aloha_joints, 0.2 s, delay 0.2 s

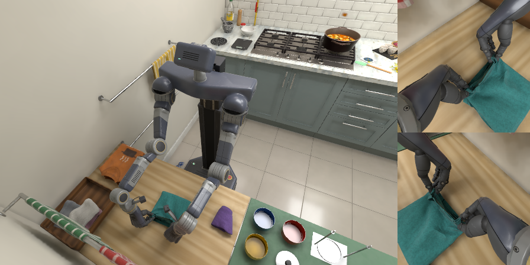R joints -15 68 38 21 -9 -81 -22, 621 -30 826, -51 16 -84, 78 50 -38, 0, tips 15 36 125, 23 50 126, 2 47 126, -13 47 121, -28 48 109. L joints 3 55 -10 41 32 -86 -6, 610 100 828, -48 -25 -84, -85 35 39, 0, tips 13 -38 125, 20 -52 126, 5 -51 126, -12 -47 121, -27 -49 109. Torso joints 558. Base. Camera 813 411 1899, -58 -33 -75, -44 90 -6
[0.051, 0.968, -0.171, 0.712, 0.554, -1.505, -0.102, 0.00, 0.013, -0.038, 0.125, 0.020, -0.052, 0.126, 0.005, -0.051, 0.126, -0.012, -0.047, 0.121, -0.027, -0.049, 0.109, -0.254, 1.184, 0.665, 0.371, -0.165, -1.417, -0.380, 0.00, 0.015, 0.036, 0.125, 0.023, 0.050, 0.126, 0.002, 0.047, 0.126, -0.013, 0.047, 0.121, -0.028, 0.048, 0.109, 0.558, 0.000, 0.000, 0.000]

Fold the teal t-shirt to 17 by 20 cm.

[0.052, 0.959, -0.170, 0.728, 0.554, -1.493, -0.106, 0.00, 0.016, -0.038, 0.123, 0.021, -0.058, 0.125, 0.004, -0.060, 0.125, -0.013, -0.060, 0.122, -0.029, -0.062, 0.110, -0.257, 1.181, 0.664, 0.378, -0.164, -1.411, -0.384, 0.00, 0.016, 0.037, 0.122, 0.022, 0.058, 0.126, 0.003, 0.058, 0.126, -0.013, 0.060, 0.122, -0.028, 0.063, 0.110, 0.558, 0.000, 0.000, 0.000]
